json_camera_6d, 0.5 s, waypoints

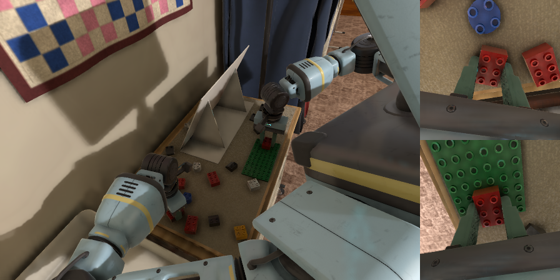R 222 7 887, 6 72 70, -91 -25 34, 30. L -108 220 705, 7 72 69, 62 51 -59, 30. Base. Camera 668, -7 -72 -69
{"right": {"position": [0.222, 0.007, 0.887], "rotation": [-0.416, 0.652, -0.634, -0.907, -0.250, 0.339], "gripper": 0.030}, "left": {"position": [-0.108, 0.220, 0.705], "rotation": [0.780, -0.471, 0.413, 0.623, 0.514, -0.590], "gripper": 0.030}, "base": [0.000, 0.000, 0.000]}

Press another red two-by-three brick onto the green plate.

{"right": {"position": [0.223, 0.010, 0.890], "rotation": [-0.405, 0.658, -0.635, -0.912, -0.237, 0.336], "gripper": 0.000}, "left": {"position": [-0.109, 0.220, 0.706], "rotation": [0.771, -0.480, 0.420, 0.633, 0.501, -0.590], "gripper": 0.000}, "base": [0.000, 0.000, 0.000]}
